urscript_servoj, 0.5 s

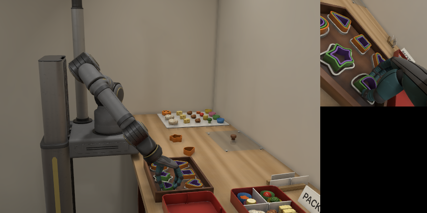R joints 120 53 49 101 0 34 -87, 230 -401 32, 1 -2 -100, 100 0 1, 30, tips 13 18 104, 18 60 105, 4 60 105. Torso joints 589. Base. Camera 9 -1390 547, 18 95 -24, 98 -19 1
servoj([2.0959, 0.9271, 0.8539, 1.7638, 0.0068, 0.5988, -1.5262])
rq_move(161)
set_thumb([0.013, 0.018, 0.104])
set_index([0.018, 0.060, 0.105])
set_middle([0.004, 0.060, 0.105])
set_torso([0.589])
set_base([0.000, 0.000, 0.0000])

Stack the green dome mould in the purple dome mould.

servoj([2.0977, 0.9251, 0.8554, 1.7710, 0.0078, 0.5941, -1.5262])
rq_move(143)
set_thumb([0.013, 0.014, 0.104])
set_index([0.018, 0.063, 0.105])
set_middle([0.004, 0.063, 0.105])
